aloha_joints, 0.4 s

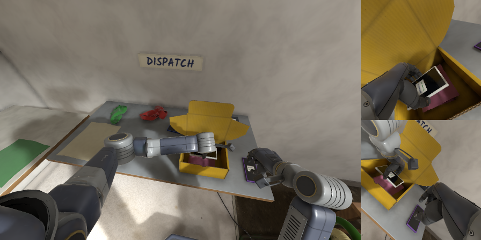R joints 30 9 -14 132 23 -94 -16, 422 -218 203, 20 5 -98, 95 22 21, 15, tips 15 26 124, 15 67 125, 7 44 74, -10 41 66, -22 39 59. L joints 8 64 -86 82 28 -79 75, 530 -41 106, 0 1 -100, -100 3 0, 62, tips 15 -9 124, 20 -86 125, 4 -86 125, -12 -85 122, -27 -82 109. Torso joints 617. Base. Head 10 42. Camera 116 14 685, 73 13 -67, 17 -98 0
[0.147, 1.122, -1.508, 1.436, 0.496, -1.377, 1.303, 0.65, 0.015, -0.009, 0.124, 0.020, -0.086, 0.125, 0.004, -0.086, 0.125, -0.012, -0.085, 0.122, -0.027, -0.082, 0.109, 0.515, 0.158, -0.244, 2.301, 0.398, -1.645, -0.279, 0.15, 0.015, 0.026, 0.124, 0.015, 0.067, 0.125, 0.007, 0.044, 0.074, -0.010, 0.041, 0.066, -0.022, 0.039, 0.059, 0.617, 0.000, 0.000, 0.000, 0.175, 0.735]

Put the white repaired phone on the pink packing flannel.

[0.143, 1.079, -1.549, 1.387, 0.457, -1.308, 1.319, 0.50, 0.016, -0.036, 0.120, 0.021, -0.070, 0.124, 0.004, -0.077, 0.124, -0.012, -0.082, 0.122, -0.027, -0.082, 0.109, 0.514, 0.165, -0.243, 2.302, 0.399, -1.653, -0.275, 0.15, 0.015, 0.026, 0.124, 0.015, 0.067, 0.125, 0.006, 0.043, 0.074, -0.010, 0.041, 0.066, -0.021, 0.039, 0.059, 0.615, 0.000, 0.000, 0.000, 0.175, 0.735]
